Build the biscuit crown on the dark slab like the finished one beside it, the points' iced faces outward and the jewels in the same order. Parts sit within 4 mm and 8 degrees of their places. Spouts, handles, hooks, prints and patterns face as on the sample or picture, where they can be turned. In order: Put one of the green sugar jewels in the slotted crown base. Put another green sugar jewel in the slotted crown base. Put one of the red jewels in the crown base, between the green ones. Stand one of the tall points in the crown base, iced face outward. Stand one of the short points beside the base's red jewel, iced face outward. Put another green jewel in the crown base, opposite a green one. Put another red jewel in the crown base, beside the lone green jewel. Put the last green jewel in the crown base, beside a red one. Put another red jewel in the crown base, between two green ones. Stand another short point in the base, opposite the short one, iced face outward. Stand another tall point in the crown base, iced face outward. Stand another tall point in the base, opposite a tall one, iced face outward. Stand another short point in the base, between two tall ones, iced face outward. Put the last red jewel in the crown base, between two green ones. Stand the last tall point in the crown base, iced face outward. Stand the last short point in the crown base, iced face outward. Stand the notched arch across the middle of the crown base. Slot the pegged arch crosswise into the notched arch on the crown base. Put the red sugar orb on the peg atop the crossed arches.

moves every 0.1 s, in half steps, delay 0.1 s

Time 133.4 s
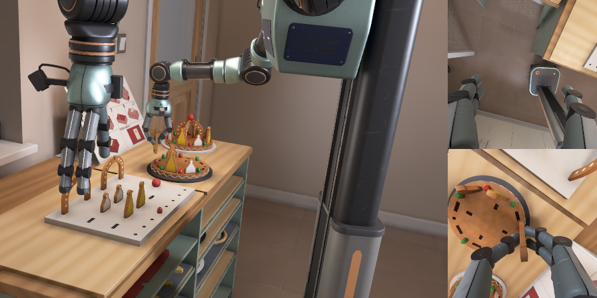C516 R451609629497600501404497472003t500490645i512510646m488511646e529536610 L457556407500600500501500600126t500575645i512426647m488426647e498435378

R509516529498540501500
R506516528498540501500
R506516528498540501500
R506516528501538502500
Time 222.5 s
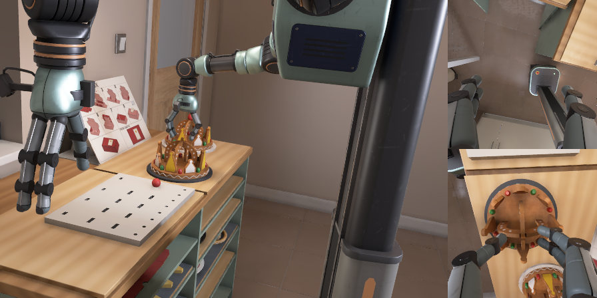C516 R472604631497600502404497528050t500466645i512533647m488533646e543525596 L452556391500600500509500600126t500575645i512426647m488426647e490435359

R473526389
R472530387499502498500
R473532389498502496500
R473536394
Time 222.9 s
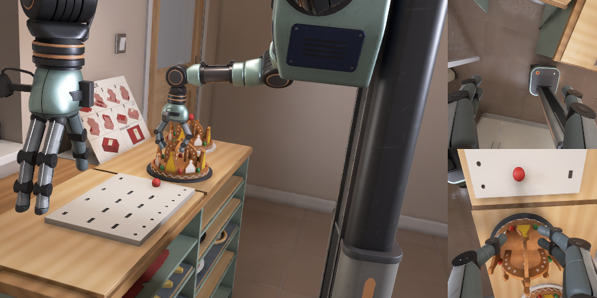C516 R466609608498600501404498529050t500466645i512533647m488533646e543535588 L452556391500600500509500600126t500575645i512426647m488426647e490435359

R476540401
R481538421499500498500
R486534442
R494524468
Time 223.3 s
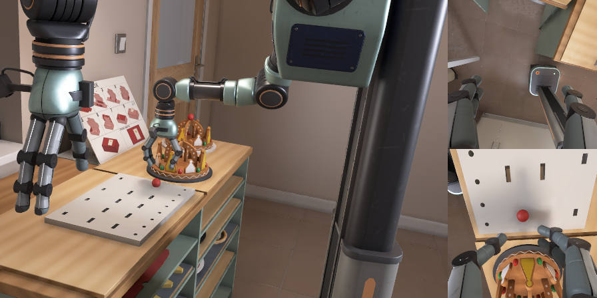C516 R461618588500600500404500529050t500466645i512533647m488533646e538547573 L452556391500600500509500600126t500575645i512426647m488426647e490435359

R500514487
R504506498
R503502501
hold
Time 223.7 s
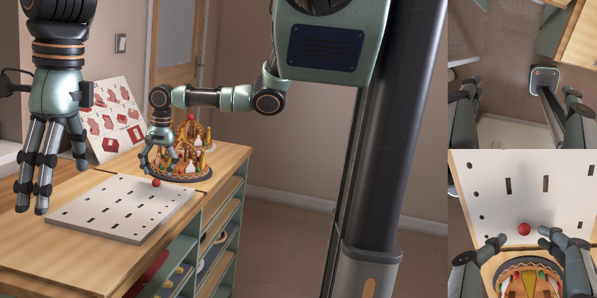C516 R459621584500600500404500529050t500466645i512533647m488533646e537550569 L452556391500600500509500600126t500575645i512426647m488426647e490435359

hold
hold
R502508499t500505500i500495500m500495500
R499520498
R499532498i500495500
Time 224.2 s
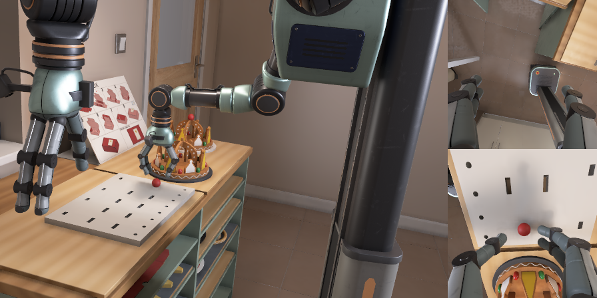C516 R459622584500600500404500529049t500466645i512532647m488533646e536550568 L452556391500600500509500600126t500575645i512426647m488426647e490435359

R499534498t500505500i500495500m500495500
R500526500t500505500i500495500m500495500
R500514500t500505500i500495500
R503506501t500505500i500495500m500496500
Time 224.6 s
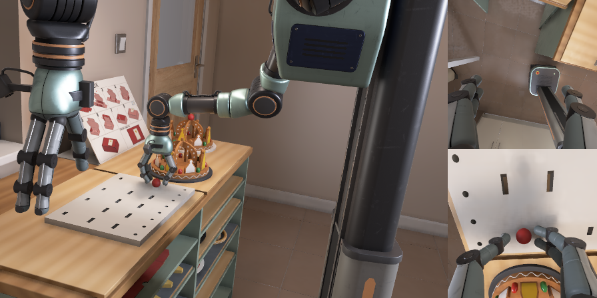C516 R459629583500600500404500529036t500473645i512526647m488527646e534552565 L452556391500600500509500600126t500575645i512426647m488426647e490435359

Rt500505500i500495500m500496500
Rt500505500i500495500m500496500
Rt500505500i500495500m500496500
Rt500505500i500495500m500496500
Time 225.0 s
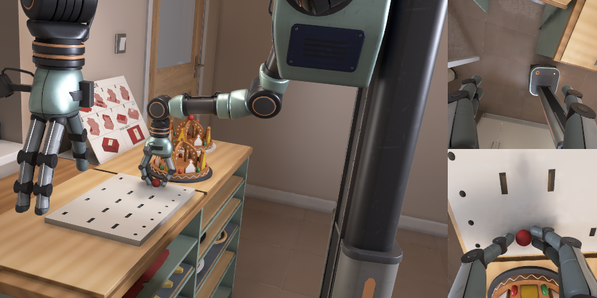C516 R459630583500600500404500529026t500478645i512520647m488522646e534552565 L452556391500600500509500600126t500575645i512426647m488426647e490435359

Rt500505500i500495500m500496500
Rt500501500i500499500m500500501
R503496501t500504498i500497498m500497499
R504486509t500508497i500494498m500494498
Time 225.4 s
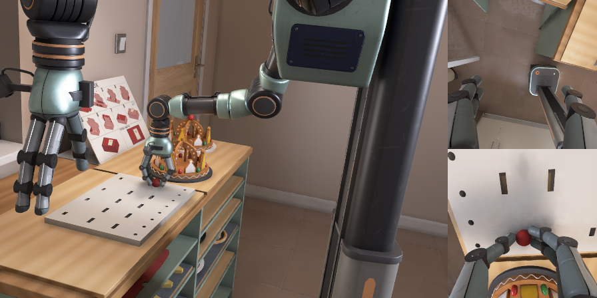C516 R459629583500600500404500529021t500481646i512518647m488520647e534552565 L452556391500600500509500600126t500575645i512426647m488426647e490435359

R507472519t500511496i500491497m500491497
R511450539m500492497
R518434558t500511496i500491497m500491497
R523426573
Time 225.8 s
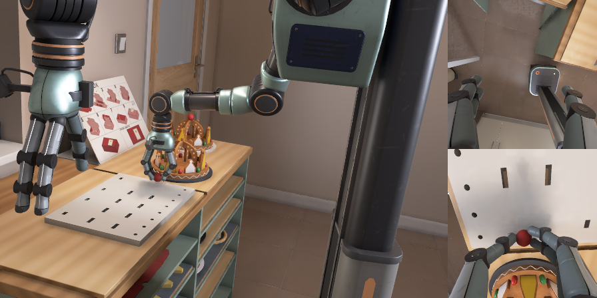C516 R460624587500600500404500529018t500482645i512517646m488519646e536549570 L451556391500600500509500600126t500575645i512426647m488426647e490435359

R527426582
R526430589
R526436594
R528442597
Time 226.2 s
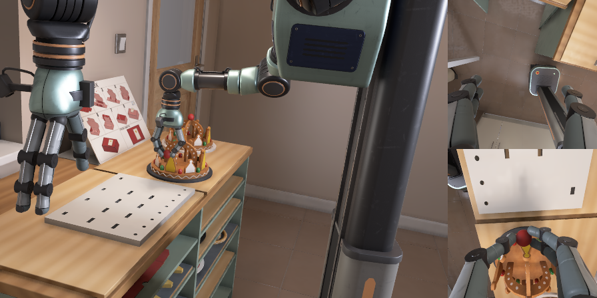C516 R465610604500600500404500529018t500482645i512516646m488519646e541538585 L452556391500600500509500600126t500575645i512426647m488426647e490435359

R529448601
R530466597
R528480588
R522496567
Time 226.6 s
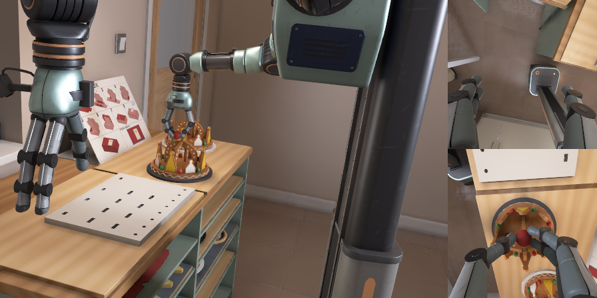C516 R470600624500600500404500529018t500482645i512516646m488519646e543524596 L452556391500600500509500600126t500575645i512426647m488426647e490435359

R515504542
R507506519
R503504507
hold
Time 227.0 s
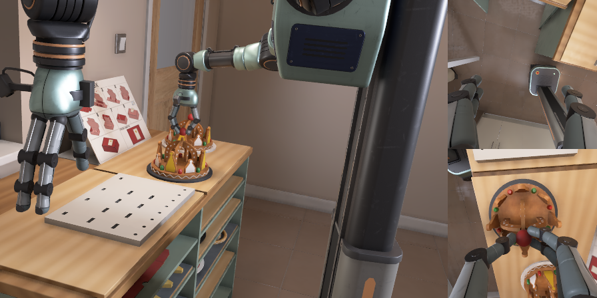C516 R473600635500600500404500529018t500482645i512516646m488519646e541523597 L452556391500600500509500600126t500575645i512426647m488426647e490435359

hold
hold
R503500496
R503502496
R503506496
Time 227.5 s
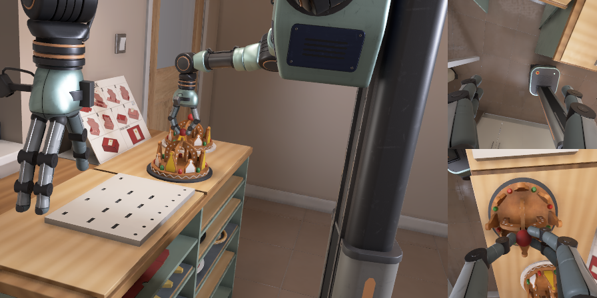C516 R473601635500600500404500529018t500482645i512516646m488519646e541523597 L452556391500600500509500600126t500575645i512426647m488426647e490435359

R503506496
R503506496
R502506499
R502508499
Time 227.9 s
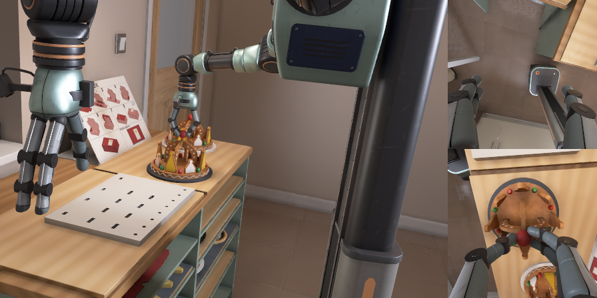C516 R473602635500600500404500529018t500482645i512516646m488519646e540524596 L452556391500600500509500600126t500575645i512426647m488426647e490435359

R502508499
R504508498
R502508499
hold
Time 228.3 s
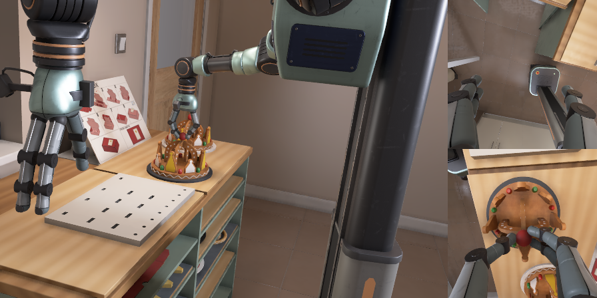C516 R473604635500600500404500529018t500482645i512516646m488519646e540525595 L452556391500600500509500600126t500575645i512426647m488426647e490435359

R502500499
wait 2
R504498498t500505498i500496499m500496499
Rt500501500i500499500m500499500
R502500499t500498500i500502500m500502500
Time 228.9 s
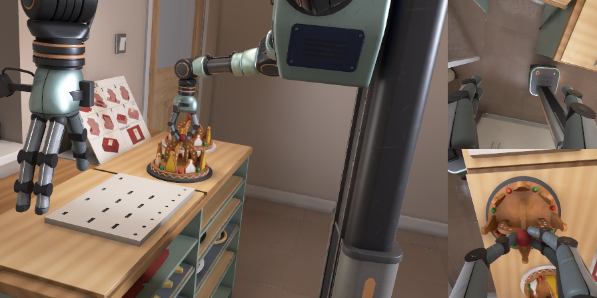C516 R473605635500600500404500529019t500482645i512517647m488519646e539526595 L452556391500600500509500600126t500575645i512426647m488426647e490435359

Rt500497500i500503500m500503500
Rt500496500i500504500m500504500
Rt500492500i500509500m500508500
Rt500485500i500516500m500515500
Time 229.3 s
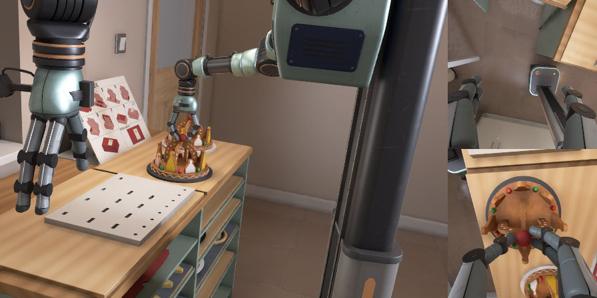C516 R473606635500600500404500529026t500478646i512520647m488522647e539526595 L452556391500600500509500600126t500575645i512426647m488426647e490435359

Rt500484500i500517500m500515500
Rm500510500
Rm500505500
hold
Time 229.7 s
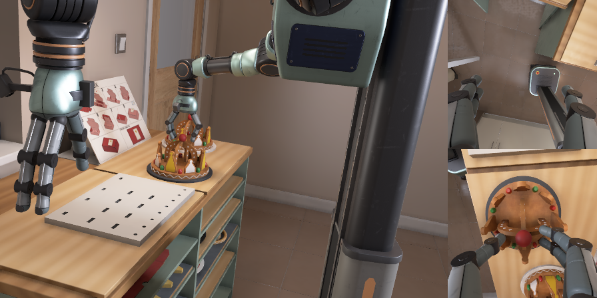C516 R473606635500600500404500529057t500462646i512536647m488537647e539526595 L452556391500600500509500600126t500575645i512426647m488426647e490435359

hold
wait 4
R503492496
R501486493
R499478478
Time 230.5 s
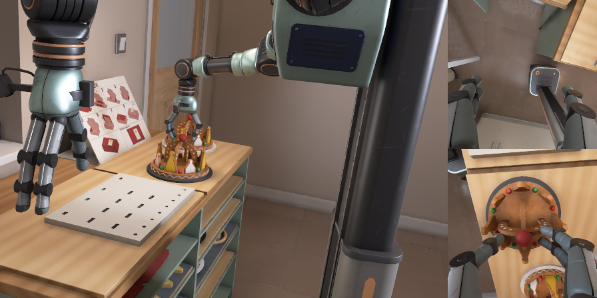C516 R473605634500600500404500529059t500461646i512538647m488538647e539526595 L452556391500600500509500600126t500575645i512426647m488426647e490435359

R494474454
R490472427
R487470405
R482472391
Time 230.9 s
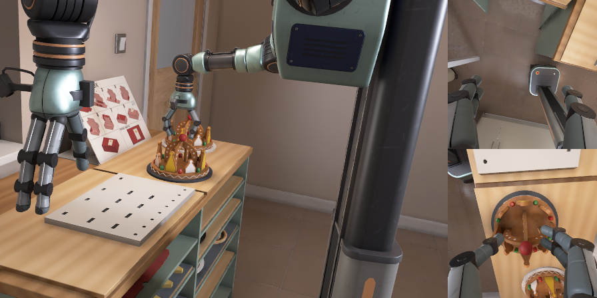C516 R471600624500600500404500529059t500461646i512538647m488538647e543524597 L452556391500600500509500600126t500575645i512426647m488426647e490435359

R482472385
R480474386
R482474389
R482476400
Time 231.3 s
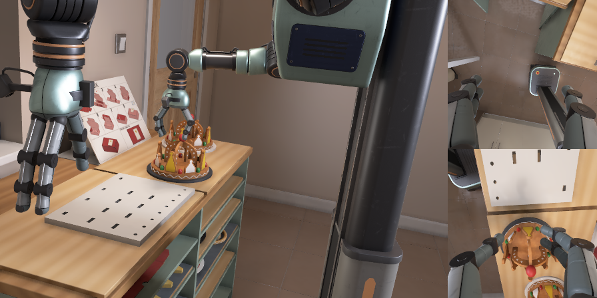C516 R467595601500600501404500529059t500461646i512538647m488538647e546527594 L452556391500600500509500600126t500575645i512426647m488426647e490435359

R485480416
R491486442
R497492470
R501496488
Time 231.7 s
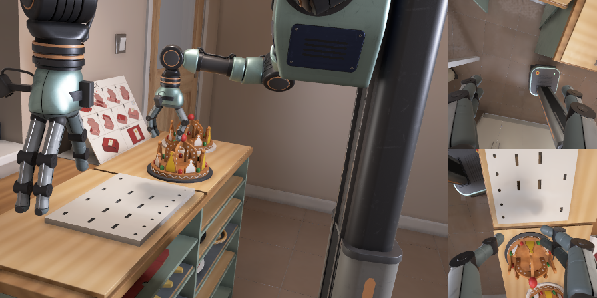C516 R464592586500600500404500529059t500461646i512538647m488538647e544536587 L452556391500600500509500600126t500575645i512426647m488426647e490435359

hold
hold
hold
hold
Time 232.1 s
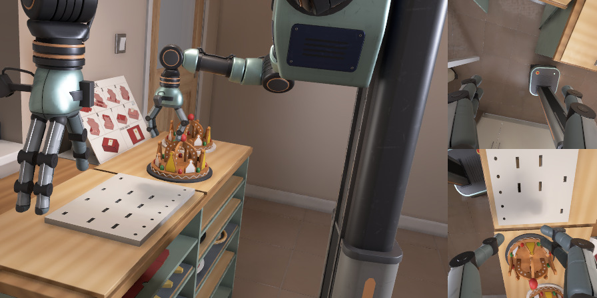C516 R464592585500600500404500529059t500461646i512538647m488538647e544537586 L452556391500600500509500600126t500575645i512426647m488426647e490435359

hold
hold
R503500501
hold
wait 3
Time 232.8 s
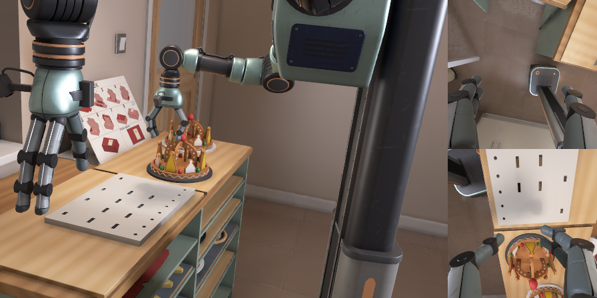C516 R464592585500600500404500529059t500461646i512538647m488538647e544537587 L452556391500600500509500600126t500575645i512426647m488426647e490435359

hold
hold
hold
hold
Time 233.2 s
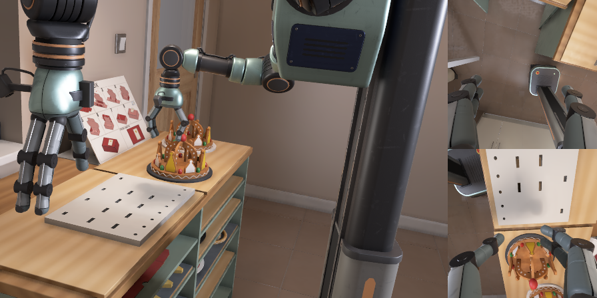C516 R464592585500600500404500529059t500461646i512538647m488538647e544537587 L452556391500600500509500600126t500575645i512426647m488426647e490435359

hold
hold
hold
hold
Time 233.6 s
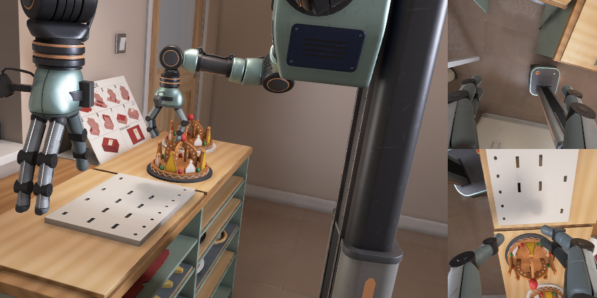C516 R464592585500600500404500529059t500461646i512538647m488538647e544537586 L452556391500600500509500600126t500575645i512426647m488426647e490435359

done
